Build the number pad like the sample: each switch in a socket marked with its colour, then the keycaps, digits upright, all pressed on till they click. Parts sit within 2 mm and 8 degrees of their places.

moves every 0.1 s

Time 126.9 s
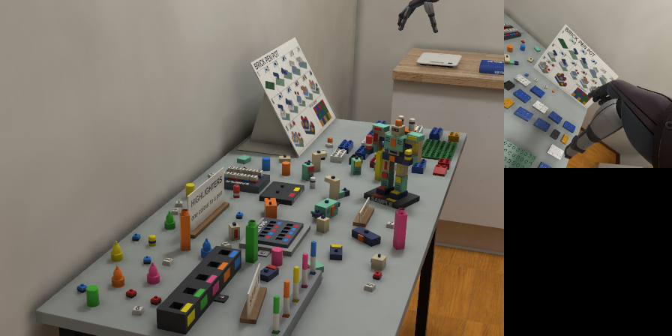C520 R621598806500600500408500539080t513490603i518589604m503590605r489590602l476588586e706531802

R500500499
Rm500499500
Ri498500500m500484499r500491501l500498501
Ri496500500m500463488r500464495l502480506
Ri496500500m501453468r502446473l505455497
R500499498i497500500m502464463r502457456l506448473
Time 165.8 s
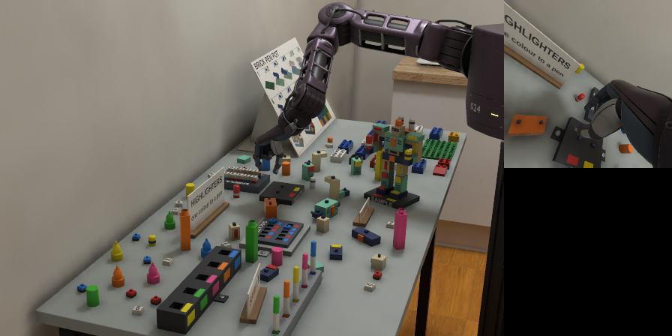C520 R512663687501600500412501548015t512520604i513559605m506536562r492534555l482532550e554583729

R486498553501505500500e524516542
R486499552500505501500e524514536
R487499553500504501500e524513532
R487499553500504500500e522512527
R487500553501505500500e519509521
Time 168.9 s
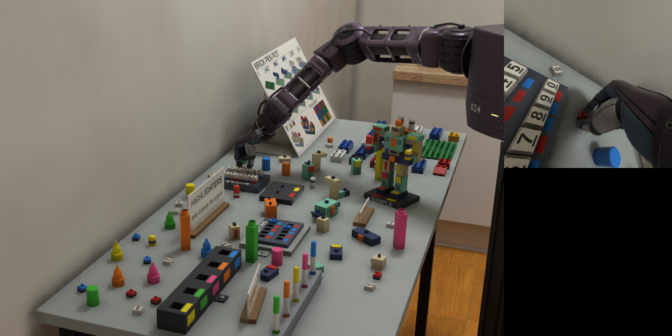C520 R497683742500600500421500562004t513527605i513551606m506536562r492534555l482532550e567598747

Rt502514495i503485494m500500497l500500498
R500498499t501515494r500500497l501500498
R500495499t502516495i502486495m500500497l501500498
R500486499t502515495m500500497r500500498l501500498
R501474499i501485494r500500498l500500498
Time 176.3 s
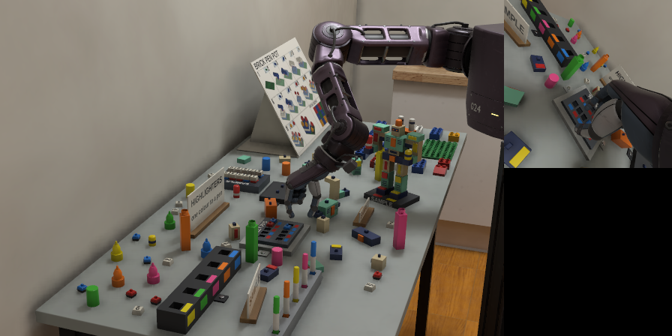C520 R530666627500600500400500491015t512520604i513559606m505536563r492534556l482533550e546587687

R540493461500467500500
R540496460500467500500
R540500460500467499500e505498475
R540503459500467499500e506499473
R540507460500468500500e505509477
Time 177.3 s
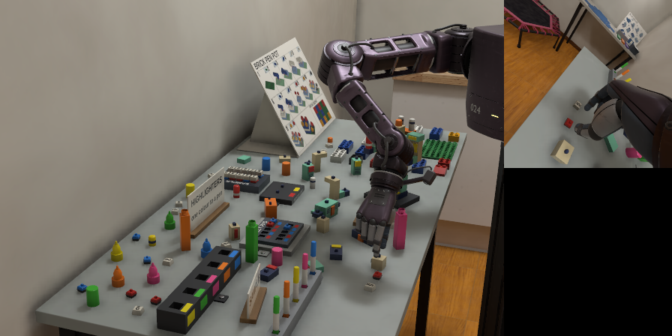C520 R565669592500600501455501411015t512520604i513559606m505536563r492534556l482533550e550595668

hold
hold
hold
hold
R500499500499490499500
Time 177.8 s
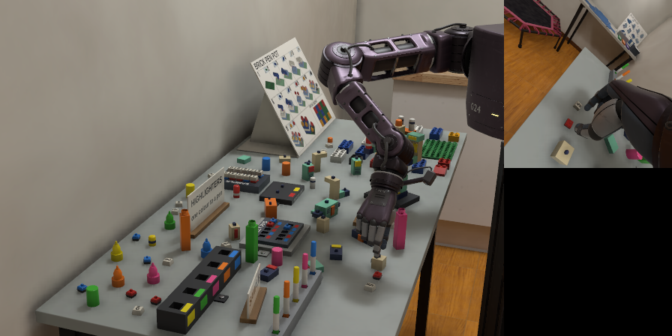C520 R565669592500600500456501410015t512520604i513559606m505536563r492534556l482533550e550596668

R500499500498480497500e496499512
R500500501499472496500
R501501501500468495500
R500500499499470496500
R498499497499474499500e500502500
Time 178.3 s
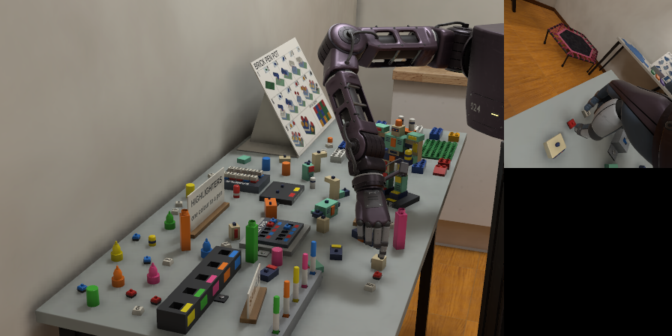C520 R565670593507600501501501400015t513520604i513559606m505536563r492534556l482533550e551585667

R499499497499477500500e493537520
R501502503499473502500
R502503502497468507500
R504505501495465511500
R504507501492466514500
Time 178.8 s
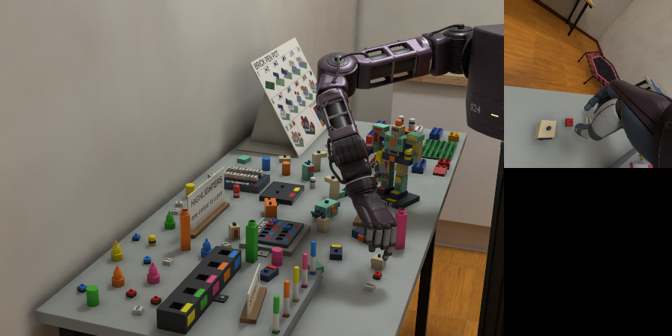C520 R564671592496600497555499417015t512520604i513559606m505536563r492534556l482533550e549602673

R502508502489467514500
R501509502487467513500e503520505
R501509502489471509500e503517503
R501507501493477505500
R501504500497486503500
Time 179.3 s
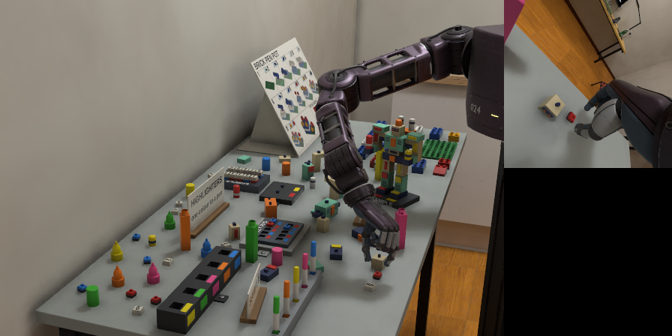C520 R564675593487596474589499453015t512520604i513559606m505536563r492534556l482533550e551612675

R501501499499494501500
hold
hold
R502511499500500501500
R502522499
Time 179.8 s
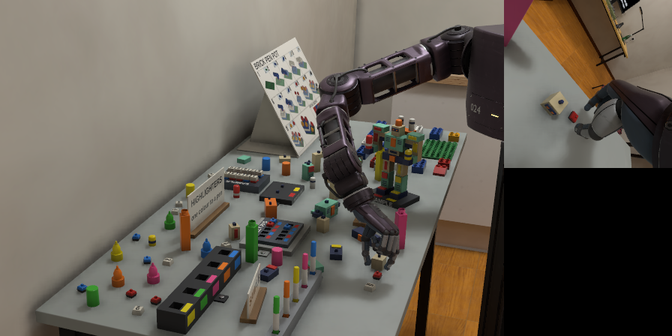C520 R564679592487596474590500456015t512520604i513559606m505536563r492534556l482533550e552614674

R502520499
R501511499
R501504500
R501501500
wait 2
Rt500505500i500494500
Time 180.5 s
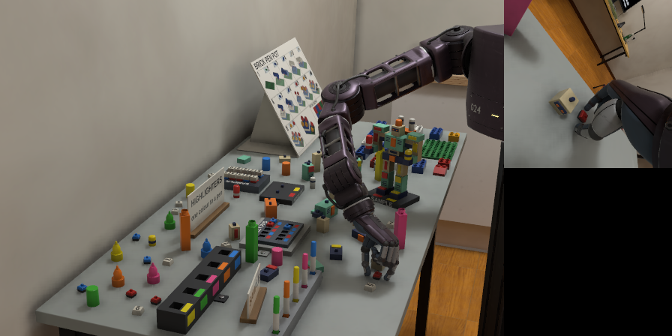C520 R565683592487596473590500456015t512520604i513559606m505536563r492534556l482533550e553618673

hold
Rt500505500i500493500
Rt500504500i501492499
Rt500504500i501492499
Rt500504500i501492499
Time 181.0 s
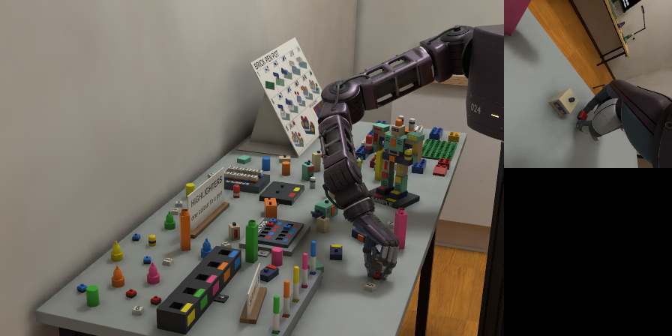C520 R565683592487596473590500456005t513526605i513552606m505536563r492534556l482533550e553618673

Rt500502499i500496499
Rt501508497i502491497m500500498r500500499l500500499
Rt502514495i503486494m500500497r500500497l500500498
Rt502515495i503485494
R501499500t502515495m500500497l501500498
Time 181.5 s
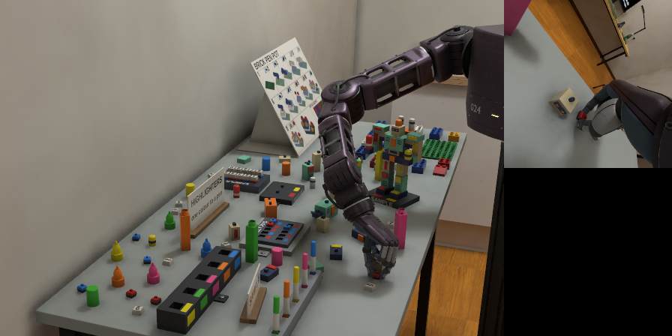C520 R565683592487596473590500456003t513527604i514549605m505536560r492534553l482533548e553618673

R501495500i501487495m500500497r500500498l501500498
R498489503t502513496i501489496r500500498
R494481508t501508498i500494498m500500497r500500498l500500498
R488477516500499501500t501507498i501495498r500500498l500500498e491484518
R480476526m500500498r500500498e489481525
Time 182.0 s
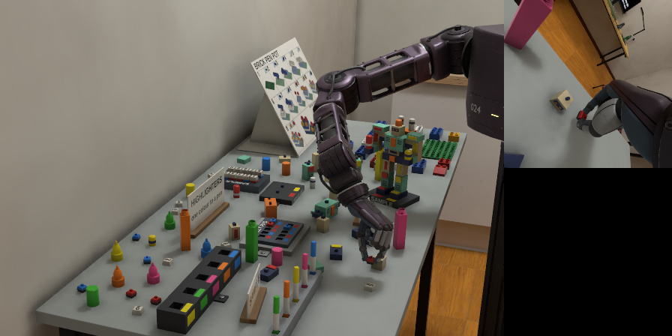C520 R561675597486595473590501457003t513527604i513550605m505537556r492534550l482533545e551613677

R474481534500498500500m500501498r500501498l500501499
R471490538i501493498
R470496540500498500500t501509498i501491498l500501499
R470498540500497500500t502507498i501493498m500500499r499501499
R469498539t501506498e499497525
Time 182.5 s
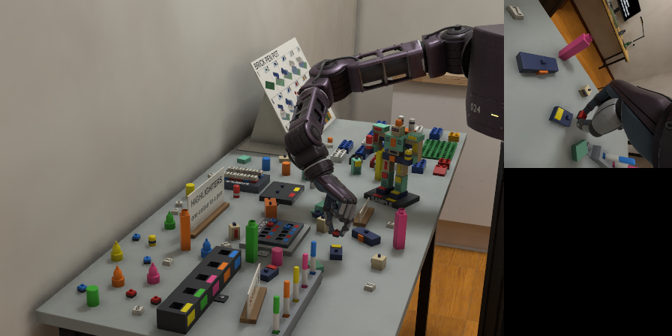C520 R545671618488595472592500460004t513527604i513550605m506538554r492535548l482534544e548610695

R469499539501498500500t501508498i501492497e500495523
R469499540501498500500t501507498i501494498m500500501e501495522
R470499540501498500500i501494498
R470499539501498500500
R471501538501497500500i501493498
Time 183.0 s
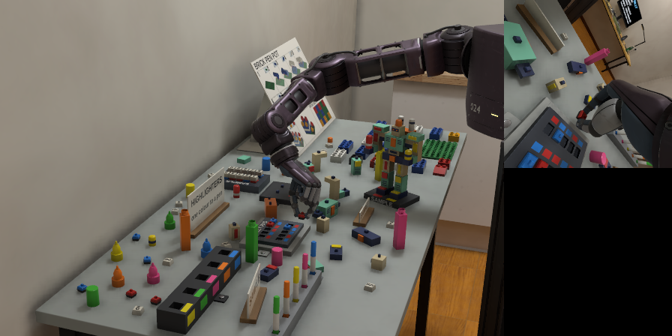C520 R528670639489596473593500464004t514527604i513550605m506538554r491535548l482534544e548609705

R477506529t500507498i501494498
R489515515t500508498i501492498
R498515504t500510497i501491497m500500499
R501508500500500501500t501506498i501494498
hold
